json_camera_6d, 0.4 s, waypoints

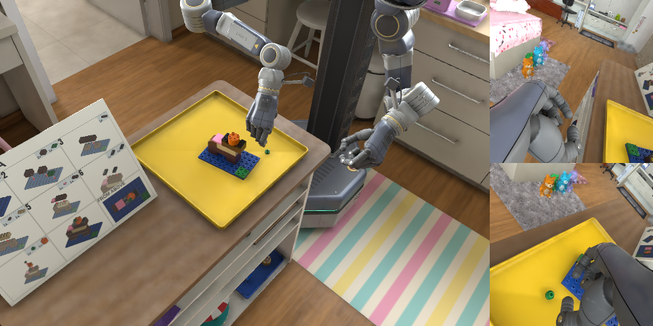R 62 -68 1173, 0 66 75, -33 71 -62, 18, tips 17 22 107, 17 67 107, 7 44 74, -10 40 66, -21 39 59. L 236 -21 1006, -83 28 49, 13 -75 65, 4, tips 17 -33 106, 18 -61 108, 7 -43 74, -10 -41 66, -22 -40 59. Base. Camera 916, 3 -64 -77
{"right": {"position": [0.062, -0.068, 1.173], "rotation": [0.946, 0.243, -0.215, -0.325, 0.714, -0.620], "gripper": 0.018, "thumb": [0.017, 0.022, 0.107], "index": [0.017, 0.067, 0.107], "middle": [0.007, 0.044, 0.074], "ring": [-0.010, 0.040, 0.066], "little": [-0.021, 0.039, 0.059]}, "left": {"position": [0.236, -0.021, 1.006], "rotation": [-0.549, -0.598, -0.584, 0.132, -0.752, 0.646], "gripper": 0.004, "thumb": [0.017, -0.033, 0.106], "index": [0.018, -0.061, 0.108], "middle": [0.007, -0.043, 0.074], "ring": [-0.010, -0.041, 0.066], "little": [-0.022, -0.040, 0.059]}, "base": [0.000, 0.000, 0.000]}

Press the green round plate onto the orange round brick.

{"right": {"position": [0.067, -0.046, 1.201], "rotation": [0.954, 0.244, -0.175, -0.299, 0.721, -0.626], "gripper": 0.012, "thumb": [0.017, 0.027, 0.105], "index": [0.017, 0.062, 0.106], "middle": [0.006, 0.044, 0.073], "ring": [-0.010, 0.040, 0.065], "little": [-0.021, 0.039, 0.059]}, "left": {"position": [0.235, -0.021, 1.006], "rotation": [-0.549, -0.598, -0.585, 0.132, -0.752, 0.645], "gripper": 0.004, "thumb": [0.017, -0.033, 0.106], "index": [0.019, -0.061, 0.107], "middle": [0.007, -0.043, 0.074], "ring": [-0.010, -0.040, 0.066], "little": [-0.021, -0.040, 0.059]}, "base": [0.000, 0.000, 0.000]}
